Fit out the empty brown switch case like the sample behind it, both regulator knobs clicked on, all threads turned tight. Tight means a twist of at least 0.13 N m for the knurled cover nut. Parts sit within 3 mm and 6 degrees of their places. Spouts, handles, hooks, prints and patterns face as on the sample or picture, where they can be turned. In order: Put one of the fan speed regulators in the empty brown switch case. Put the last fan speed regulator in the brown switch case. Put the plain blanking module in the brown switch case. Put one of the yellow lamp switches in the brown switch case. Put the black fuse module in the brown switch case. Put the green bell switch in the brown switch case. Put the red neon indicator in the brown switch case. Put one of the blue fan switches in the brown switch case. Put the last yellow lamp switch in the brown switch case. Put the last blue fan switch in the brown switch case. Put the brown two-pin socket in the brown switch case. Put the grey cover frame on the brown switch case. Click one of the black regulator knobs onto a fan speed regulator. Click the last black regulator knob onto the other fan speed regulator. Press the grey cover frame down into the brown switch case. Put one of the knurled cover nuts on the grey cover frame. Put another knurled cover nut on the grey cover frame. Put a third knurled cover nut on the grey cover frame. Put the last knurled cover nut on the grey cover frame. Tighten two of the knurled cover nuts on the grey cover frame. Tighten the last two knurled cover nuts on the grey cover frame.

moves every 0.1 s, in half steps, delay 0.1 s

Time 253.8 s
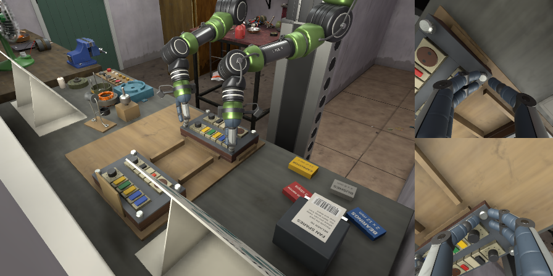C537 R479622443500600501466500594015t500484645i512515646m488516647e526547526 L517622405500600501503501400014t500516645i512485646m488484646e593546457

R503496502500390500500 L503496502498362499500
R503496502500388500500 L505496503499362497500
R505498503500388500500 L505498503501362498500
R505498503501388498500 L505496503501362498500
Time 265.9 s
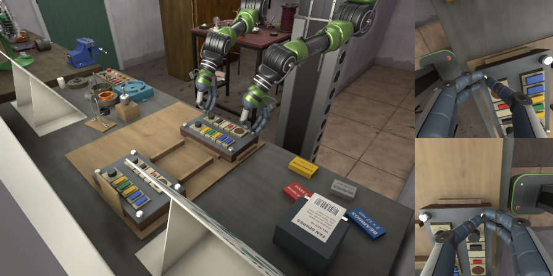C537 R499622464500600500565500576005t500489645i512510647m488510647e554549551 L538622427500600500408500462005t500511646i512490647m488489647e626549480

R502504505500582500500 L503502504500582500500
R500502504500610500500 L501502503500610500500
R498502503499626502500 L501502503500626500500
R498502503501636503500 L502502505502636501500
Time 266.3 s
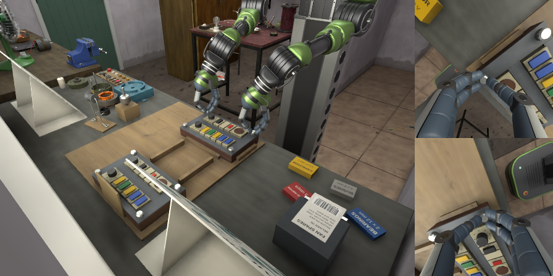C537 R499623465501600500593499537006t500488645i512510647m488510647e553548548 L538623427501600499400501509006t500513646i512490647m488489647e624549477

R500500504502640501500 L503502506502640501500t500498499m500501499
R502500505502642501500t500501500 L503500506502642501500
R502500505502642501500 L505500503502642501500
R503500504502640501500i500499500 L505500503503640499500
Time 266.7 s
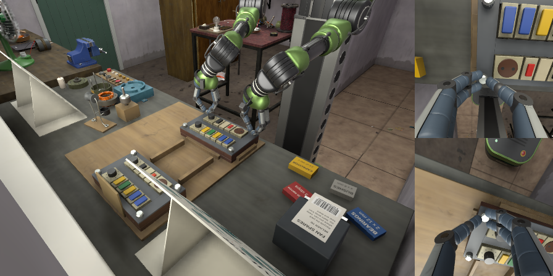C537 R499623465500600499590499456006t500488645i512511647m488511647e549544536 L538623427500600499439501579005t500512645i512489647m488489646e615545468

R504500505501640498500 L505500503501640498500
R504500505501640498500t500501500 L505500503501640498500t500498500
R504500505502640497500 L506500501501640498500
R505500503502640497500t500502500 L506500501499640497500t500497499
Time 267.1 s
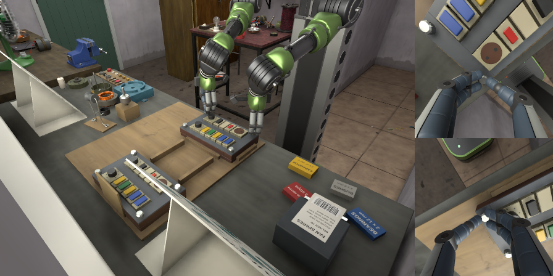C537 R500623465499600498528499404006t500488646i512510646m488511647e542537523 L538623428499600499518501598005t500512645i512489647m488490646e602537460

R505500503502642497500m500498499 L505500498499640497500i500501499m500501500
R505500503499642497500 L505500498499640497500
R505500503499642497500 L504500497498640499500i500503499
R504500500499642497500 L503500499497640498500t500498500
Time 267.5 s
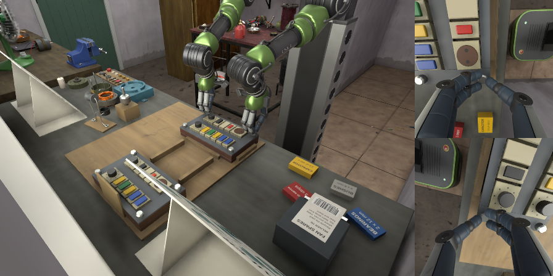C537 R500623465498600500448499415005t500488646i512510646m488510646e533529517 L539623427499600501585500553005t500511645i512488647m488490646e592531459

R504500500499642497500 L503500499497642498500
R504500500497640498500 L503500499497642498500i500504499
R503502499497640498500t500503499m500499500 L501500498497642501500
R503502499497642498500 L501500498497642501500
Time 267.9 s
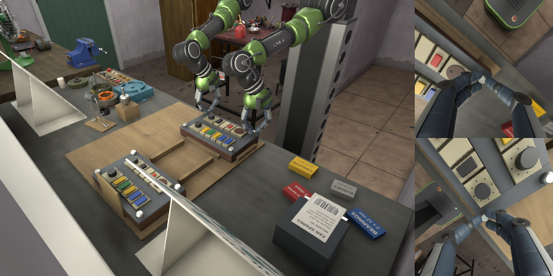C537 R500623465498600501402498481005t500488646i512510646m488510646e532534524 L539623427500600501596501473004t500511646i512489647m488490646e594534466

R501500498497642498500 L501500498497642501500i500503499
R501500498497642498500 L501500498496642500500
R501502498496642500500i500500501 L500502500497642501500
R498502499496642500500 L500502500497642501500t500499499
